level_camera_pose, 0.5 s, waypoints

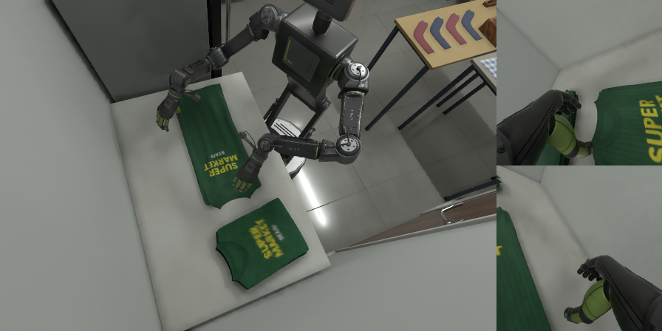R -262 1113 662, -4 100 -6, -58 -7 -81, 70, tips 15 4 124, 21 89 126, 4 89 125, -12 89 122, -27 90 109. L 65 1106 391, -7 100 -5, 58 8 81, 69, tips 15 -5 124, 21 -89 125, 4 -89 125, -13 -89 121, -28 -91 108. Base. Camera 1261, 8 92 38, 100 -8 0
R434778415496600494442493419070t500500500i500500500m500500500r500500500l500500500 L516777348493600495558508581069t500500500i500500500m500500500r500500500l500500500 B500500500

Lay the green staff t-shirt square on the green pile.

R446789409504600495496496400070 L511784393486599496507505600069
